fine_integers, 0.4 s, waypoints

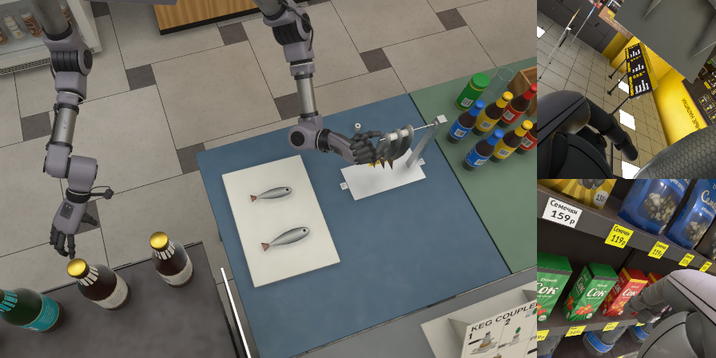R 525 -173 45, 21 -1 -98, 89 -40 20, 96, tips 15 -12 123, 26 105 124, 5 106 125, -16 106 122, -40 102 103. L 281 665 263, -29 91 29, -95 -23 -20, 24, tips 15 -19 124, 23 -71 126, 5 -43 72, -11 -40 64, -27 -38 57. Base. Camera 913 346 1340, -42 1 -91, -4 100 3
52532,-17250,4493,25167,16436,2652,9600,1506,-1206,12307,2592,10543,12444,500,10634,12532,-1610,10619,12174,-3972,10203,10318,28056,66488,26330,-12202,7076,14091,2354,1453,-1860,12403,2267,-7146,12575,500,-4282,7205,-1136,-4019,6401,-2726,-3841,5701,0,0,0

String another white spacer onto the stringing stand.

52539,-17265,4503,25167,16437,2654,9600,1499,-1201,12307,2591,10539,12445,500,10631,12533,-1610,10615,12175,-3972,10200,10320,27114,63843,21558,-15299,7961,13011,2185,1517,-2092,12402,2249,-7210,12503,500,-4311,7356,-1135,-3980,6581,-2738,-3785,5965,-3,15,1
